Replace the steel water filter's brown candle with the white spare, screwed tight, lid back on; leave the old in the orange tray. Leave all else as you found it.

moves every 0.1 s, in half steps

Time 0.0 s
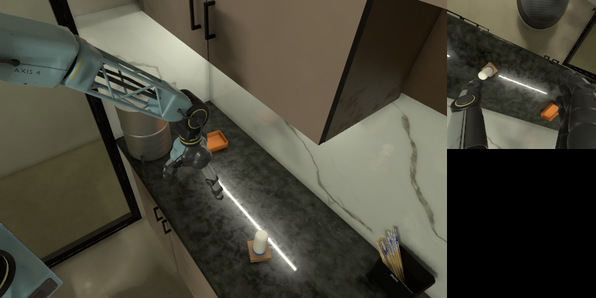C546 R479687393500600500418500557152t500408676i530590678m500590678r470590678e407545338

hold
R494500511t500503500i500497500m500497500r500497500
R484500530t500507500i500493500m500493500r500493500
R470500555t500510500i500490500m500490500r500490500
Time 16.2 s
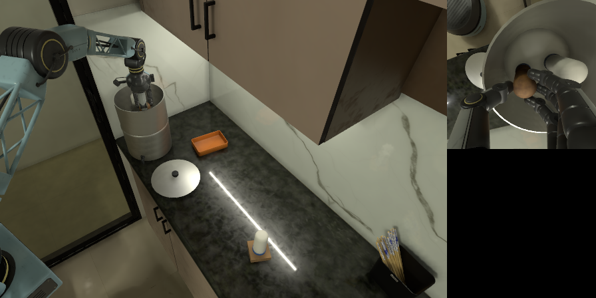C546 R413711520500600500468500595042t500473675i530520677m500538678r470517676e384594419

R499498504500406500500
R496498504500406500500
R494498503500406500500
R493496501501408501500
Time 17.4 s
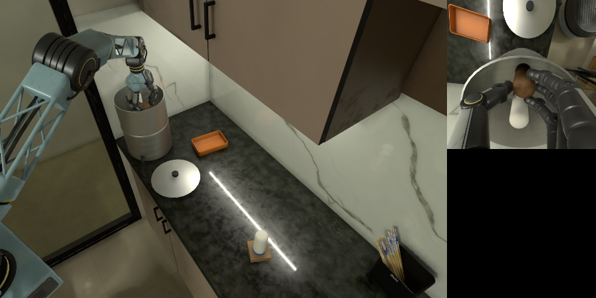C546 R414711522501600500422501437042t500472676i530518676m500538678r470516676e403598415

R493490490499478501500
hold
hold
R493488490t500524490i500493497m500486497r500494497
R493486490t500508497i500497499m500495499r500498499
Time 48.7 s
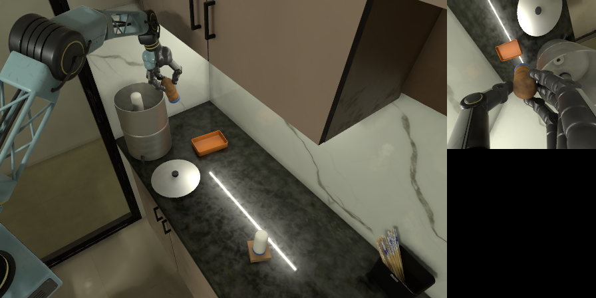C546 R444680521518597517402519495042t500474675i530521677m500539678r470516676e405582401

R558598504528536489500
R552600504528532489500
R551598506528532491500
R552600507528532494500
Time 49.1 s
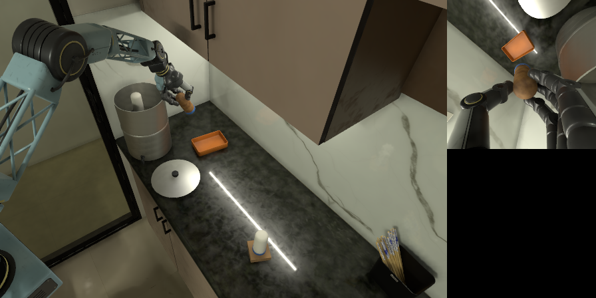C546 R456701523530591529406524525042t500474675i530521677m500539678r470516676e404585405

R555602507528530494500
R555600507530530496500
R555598507530530496500
R555600507531530497500
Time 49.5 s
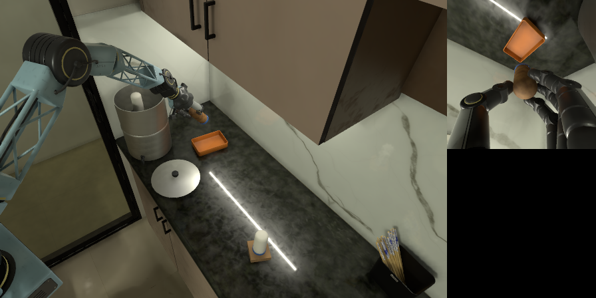C546 R469723525540583539415518550042t500474675i530521677m500539678r470516676e399596415

R554600508531528497500
R552592510531526497500t500528489i500485495
R548582508530522499500
R537564506524516499500
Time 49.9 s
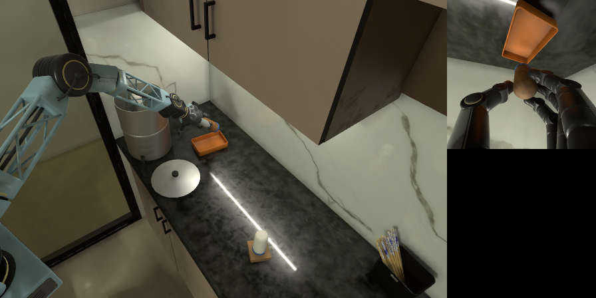C546 R482744527549572548428503569042t500474675i530521677m500539678r470516676e391616427

R525544503516512499500
R510522501
R501506501503502497500
hold
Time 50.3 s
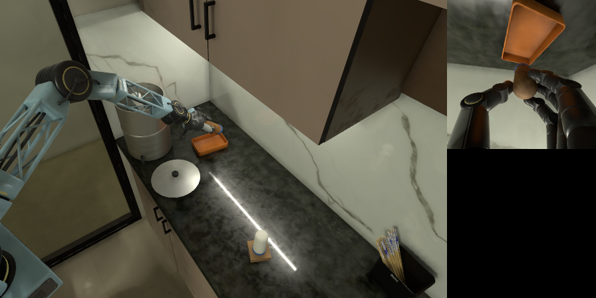C546 R484749528552570550431500572042t500474675i530521677m500539678r470516676e387624431

hold
hold
hold
hold
R501520499t500525490i500487495m500479494r500493497
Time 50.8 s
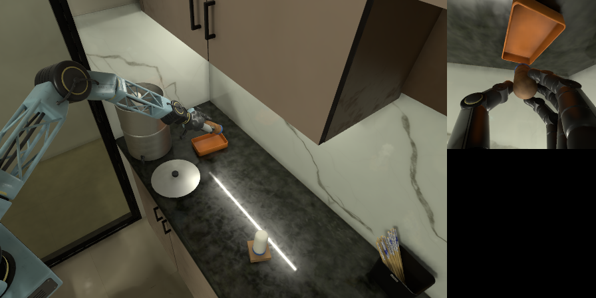C546 R484749528552570550431500572042t500474675i530521677m500539678r470516676e386625432

R504542496t500520494i500490497m500482496r500496499
R504554496t500514496i500493498m500485497r500499500
R500550497t500511497i500495498m500487497r500501500
R496540496t500509498i500496499m500489497r500502500
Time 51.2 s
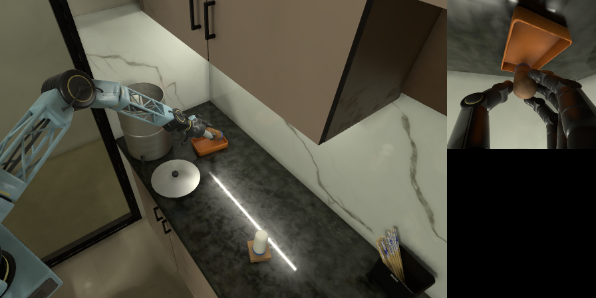C546 R485760527552570549431500572043t500473676i530521677m500539678r470517676e386633434

R494530494t500508498i500497499r500502500
R489524489t500507498i500497499m500490498r500503500
R484520484t500506498i500498499m500491498r500503501
R483524483m500491499r500504502
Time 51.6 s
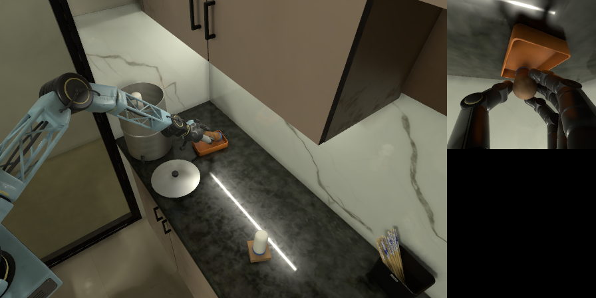C546 R483764525552569550431500572043t500472676i530522678m500539678r470518676e382637435

R482526484
R484526484t500505499i500497499
R487530484499502501500i500497499m500490498
R491522489m500491499
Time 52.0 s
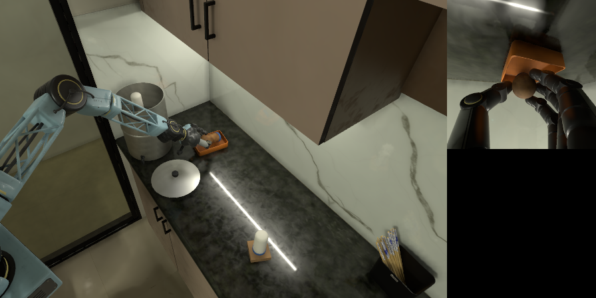C546 R479768522553568551431499573044t500470676i530523678m500538678r470521677e376641437

Rm500492499
Rm500493499r500499500
hold
R501506499t500505499i500497499m500495499r500499500
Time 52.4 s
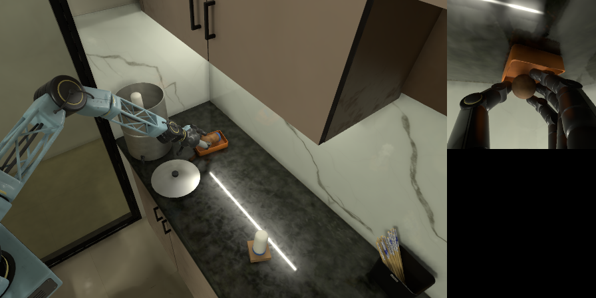C546 R479769522553568550431500573044t500470676i530523678m500538678r470522677e375641437

R501504499t500502500i500499500m500498500
Rt500499500i500501500m500501500r500500501
Rr500501500
Rt500499500i500501500m500501500r500502500
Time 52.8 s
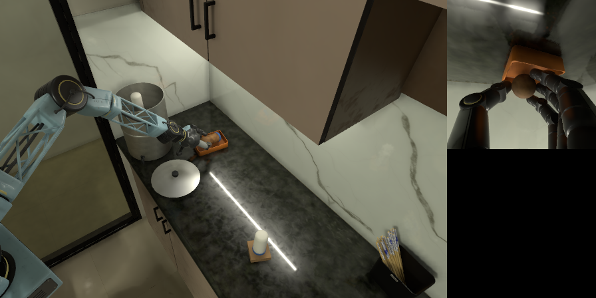C546 R479770522553569550431500573047t500469677i530524679m500539678r470523677e376641437

Ri500501500m500501500r500502500
R500494500t500497500i500504500m500503500r500504500
R496476496t500492499i500510499m500506500r500510500
R493456490t500490499i500516499m500509500r500514501
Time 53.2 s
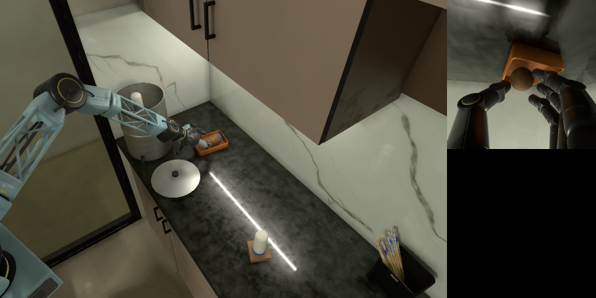C546 R478767521553569550431500573055t500464676i530531678m500543678r470529677e376639437

R490440487499500501500t500490499i500517499m500510500r500514501
R490436482497500503500i500509500m500507500
R500444472493500504500i500502500m500503500r500505500
R507460465490502504500m500499500
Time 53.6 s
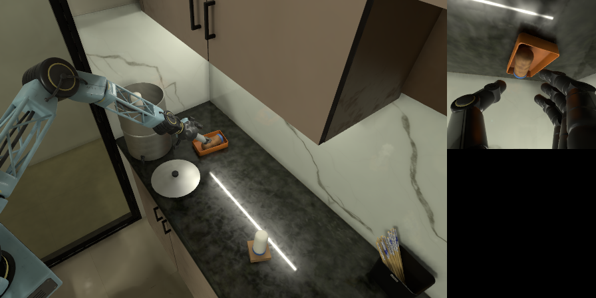C546 R477754516551572547431501573071t500456676i530542678m500551678r470541678e377624433

R510478470490502504500m500498500
R508492477492500506500m500497500
R516494470490502507500m500497500
R524494453486502509500m500497500
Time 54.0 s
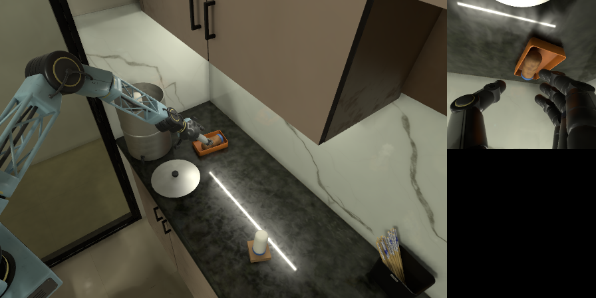C546 R479752511549576542432503573069t500456676i530542678m500548678r470541678e385616429

R532490433479502510500m500497500
R539488418476504513500m500497500e602446440
R545484409476504516500m500497500e607448432
R547484402475502517500m500496500e607454426
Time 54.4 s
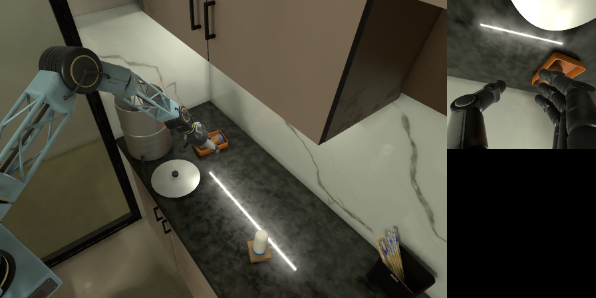C546 R487750494544585528433510574065t500456676i530542678m500545678r470541678e403605418

R547482400475502517500
R548482398479502516500
R548480398483502514500
R548478395487502513500m500499500
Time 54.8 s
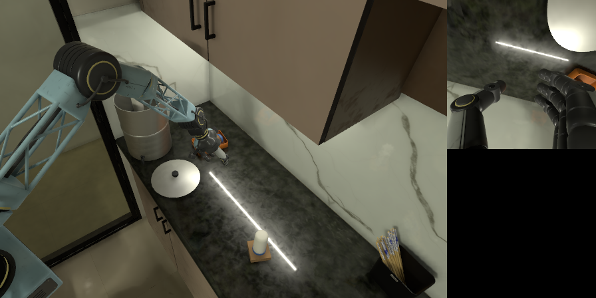C546 R498746469534593513433515573063t500456676i530542678m500542678r470541678e421597403

R547478394493500513500
R547474397497498511500
R547474394503498508500e556462407
R545472395508498508500e547460408
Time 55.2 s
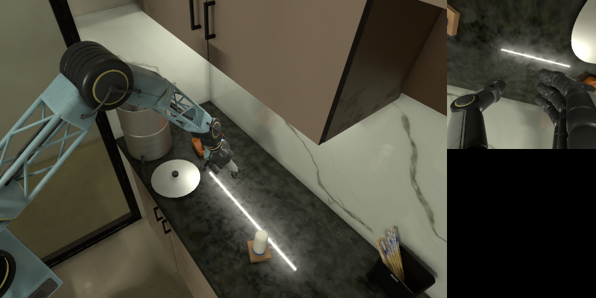C546 R508740446528595513431510572062t500456676i530542678m500542678r470541678e434589385

R547476394508498508500e542466412
R549482394506498508500e544476414
R549492397503498511500e548490412
R549498397499498513500
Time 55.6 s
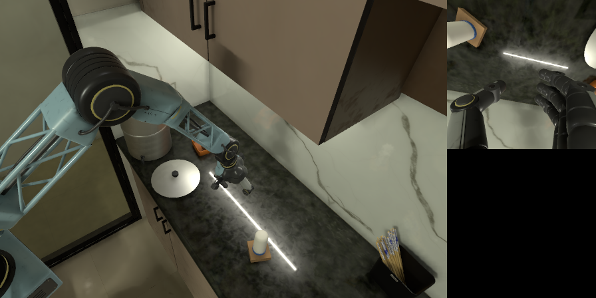C546 R517737427522596517430504571062t500456676i530542678m500542678r470541678e443583367

R551500398496498513500
R552504397493500513500
R551510398490500516500
R549514400487500516500
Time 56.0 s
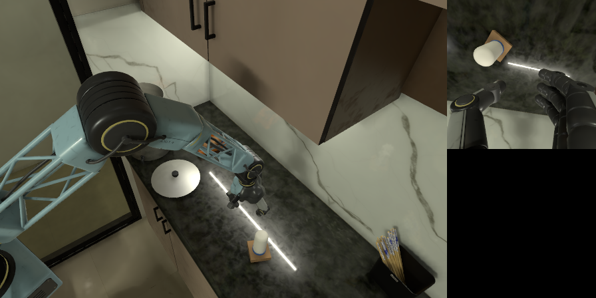C546 R529738401511599511429500570062t500456676i530542678m500542678r470541678e453586350

R549516402487500516500
R547518408486500514500
R539516426486500511500
R528512449489500509500
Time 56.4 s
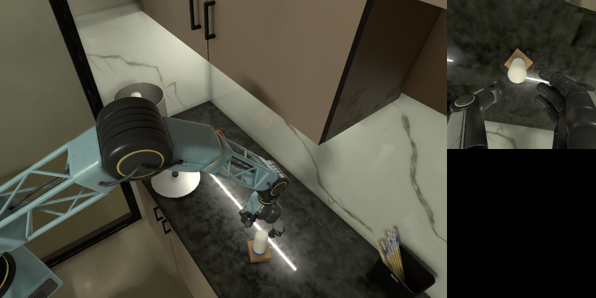C546 R538742383501600502429500570062t500456676i530542678m500542678r470541678e461594342

R513506473
R504502490
hold
hold
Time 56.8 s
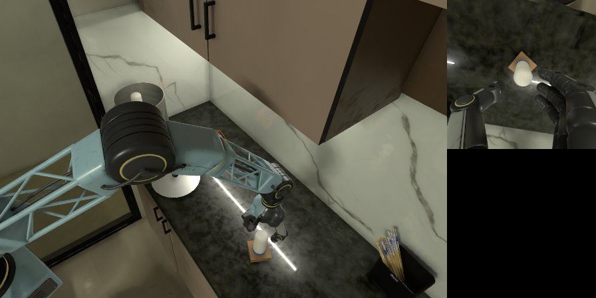C546 R539742381500600500429500570062t500456676i530542678m500542678r470541678e462596342

hold
hold
hold
R499514501
R497528500
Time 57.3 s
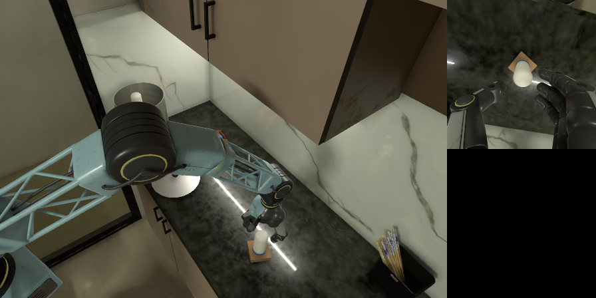C546 R539744381500600500429500570062t500456676i530542678m500542678r470541678e462596342

R499538499
R499540499
R497536500
R499528501500500500500t500502500i500498500m500498500r500498500
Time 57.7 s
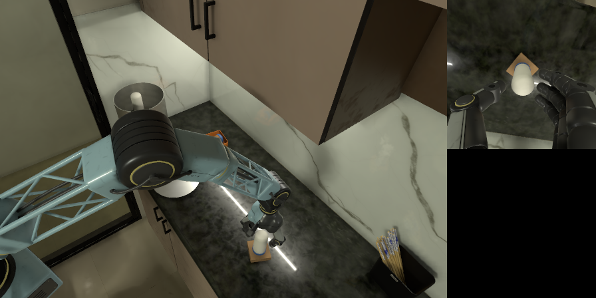C546 R538752381500600500429500570062t500456676i530542678m500542678r470541678e465601343

R499518501t500505500i500495500m500494500r500494500
R500508500t500508500i500492500m500491500r500491500
Rt500511500i500490500m500489500r500489500
Rt500512500i500489500m500489500r500489500
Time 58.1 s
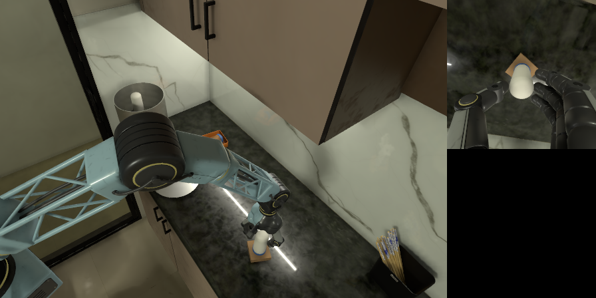C546 R538754381500600500429500570046t500464676i530533678m500534679r470531678e466603344

Rt500512500i500488500m500501500r500489500
Rt500499500i500488500r500489500
Ri500488500r500488499
Ri500490500r500494500
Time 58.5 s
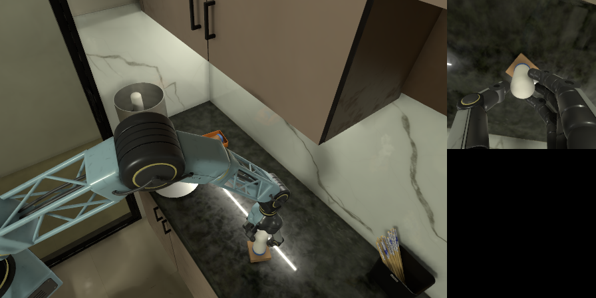C546 R538754381500600500429500570048t500465676i530519678m500536679r470518678e466603343

Ri500495500r500495500
Rt500506499i500498499m500497499r500499500
R500496500t500514497i500495498m500493499r500495498
R500482500t500517495i500493497m500492498r500494497
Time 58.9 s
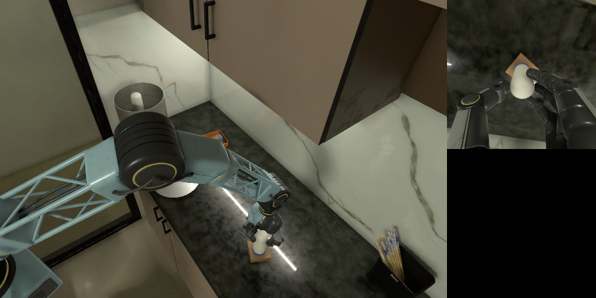C546 R538754381500600500429500570045t500466676i530517678m500535678r470515678e465603343

R499464501t500518494i500491496m500490497r500493497
R490454507500496500500t500520493i500489495m500487497r500493497
R479454518500492500500t500522493i500487495m500485497r500492497
R460456537500484500500t500525491i500486494m500483496r500491496
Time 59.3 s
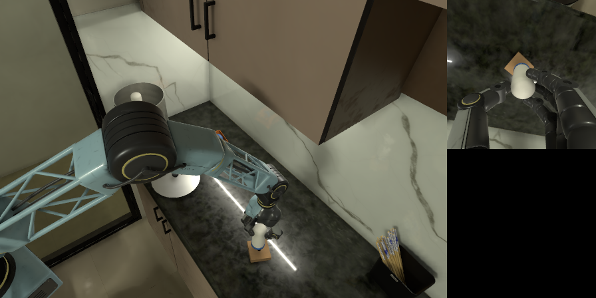C546 R535745384501600500426500567043t500469675i530517678m500535678r470513677e462596343

R444458551499476501500t500527490i500484494m500481496r500489496
R432458562499470501500t500529489m500480495
R428456567500468500500
R425454569501468501500e458454526
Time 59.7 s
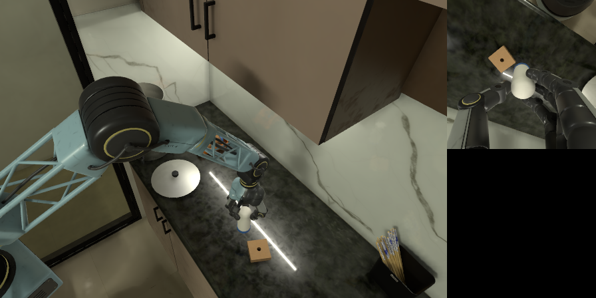C546 R520735397501600500413501548042t500469675i530517678m500535678r470512676e455587347

R424452568500468503500e458458526
R425454569499468501500e462462521
R427454568500468500500e462464518
R425454567500468500500
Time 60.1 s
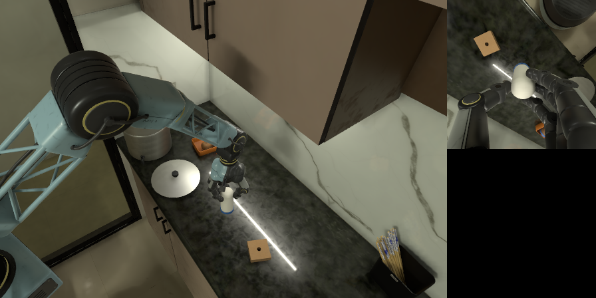C546 R504725412501600500403501526042t500469675i530517678m500535678r470512676e446578352

R424454568500468503500
R425456569500470503500
R425458569500470500500
R424458568500468500500
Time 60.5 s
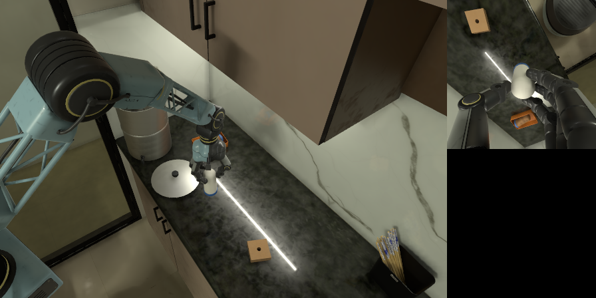C546 R488716427501600500400501502042t500469675i530517678m500535678r470512676e437571356

R422456569500468500500
R425458569501468501500
R425458569500468503500
R427456571499468501500
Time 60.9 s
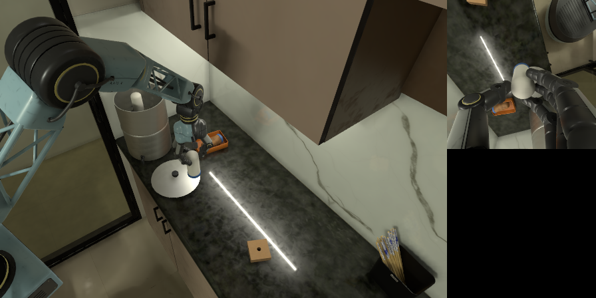C546 R471707442500600500402500478042t500469675i530517678m500535678r470512676e431567360

R429454574500468500500i500483493m500480494r500492497
R432452574500468500500
R434452572501468501500
R435452574501468501500
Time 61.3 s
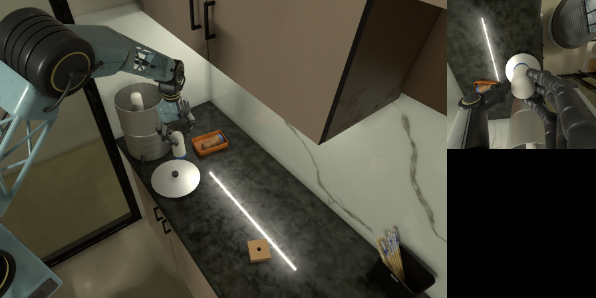C546 R456697458500600500411500455042t500469675i530517678m500535678r470512676e425566365

R438450576500468500500
R439448578500468500500
R442446578500468500500
R444446576500468500500
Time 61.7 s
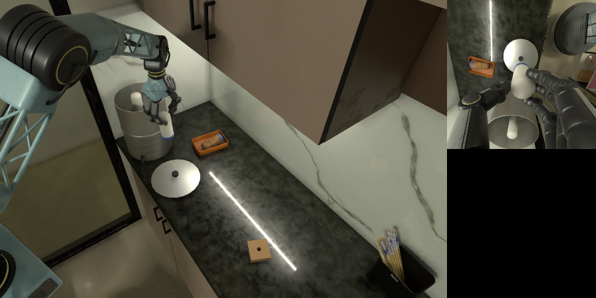C546 R443685475500600500424500435042t500469675i530517678m500535678r470512676e421567372

R442446578501468501500
R442450581500468500500
R442454584500468500500
R441460585500468500500
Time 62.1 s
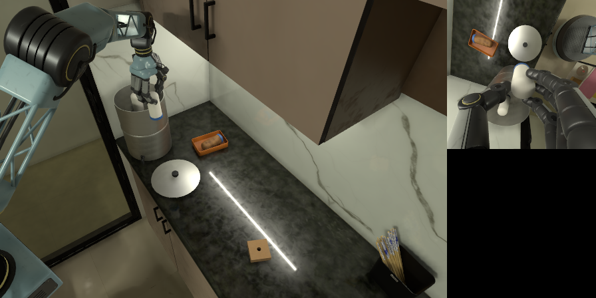C546 R431675493500600500443500418042t500469675i530517678m500535678r470512676e418571382

R441468585501466501500
R441476588501466501500
R442486589501468499500
R449502582501472499500
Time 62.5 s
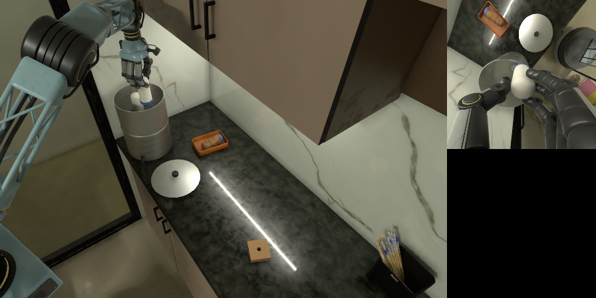C546 R418671512500600499465499406042t500469675i530517678m500535678r470512676e413581396

R458518568501476499500
R473546544501484499500
R484572524503492500500
R494594508501496501500
